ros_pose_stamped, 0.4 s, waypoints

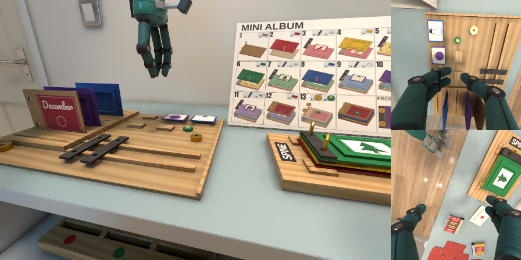R 422 -194 1030, 1 0 -100, 75 66 1, 114, tips 0 -66 145, 12 65 147, -12 65 147. L 505 330 1005, 2 -2 -100, -96 -27 -2, 17, tips 0 17 145, 12 -16 147, -12 -17 147. Base. Head 30 21. Camera 185 47 1021, 81 47 -36, 50 -87 0
right_pose: {position: {x: 0.4222, y: -0.1943, z: 1.0296}, orientation: {x: 0.415, y: 0.910, z: 0.002, w: 0.002}}
right_gripper: {position: 0.1140}
right_thumb: {thumb_x: 0.0000, thumb_y: -0.0664, thumb_z: 0.1454}
right_index: {index_x: 0.0115, index_y: 0.0646, index_z: 0.1469}
right_middle: {middle_x: -0.0115, middle_y: 0.0648, middle_z: 0.1469}
left_pose: {position: {x: 0.5050, y: 0.3304, z: 1.0051}, orientation: {x: -0.796, y: 0.605, z: -0.014, w: 0.000}}
left_gripper: {position: 0.0170}
left_thumb: {thumb_x: 0.0000, thumb_y: 0.0173, thumb_z: 0.1454}
left_index: {index_x: 0.0115, index_y: -0.0163, index_z: 0.1467}
left_middle: {middle_x: -0.0115, middle_y: -0.0172, middle_z: 0.1467}
base: {forward: 0.0000, left: 0.0000, turn_left: 0.000}
head: {pan: 0.523, tilt: 0.365}

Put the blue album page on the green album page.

right_pose: {position: {x: 0.4224, y: -0.1946, z: 1.0294}, orientation: {x: 0.415, y: 0.910, z: 0.002, w: 0.002}}
right_gripper: {position: 0.1148}
right_thumb: {thumb_x: 0.0000, thumb_y: -0.0663, thumb_z: 0.1454}
right_index: {index_x: 0.0115, index_y: 0.0650, index_z: 0.1468}
right_middle: {middle_x: -0.0115, middle_y: 0.0651, middle_z: 0.1468}
left_pose: {position: {x: 0.4945, y: 0.4789, z: 1.0011}, orientation: {x: -0.796, y: 0.605, z: -0.010, w: 0.002}}
left_gripper: {position: 0.0174}
left_thumb: {thumb_x: 0.0000, thumb_y: 0.0177, thumb_z: 0.1455}
left_index: {index_x: 0.0115, index_y: -0.0168, index_z: 0.1468}
left_middle: {middle_x: -0.0115, middle_y: -0.0170, middle_z: 0.1467}
base: {forward: 0.0000, left: 0.0002, turn_left: 0.000}
head: {pan: 0.524, tilt: 0.364}
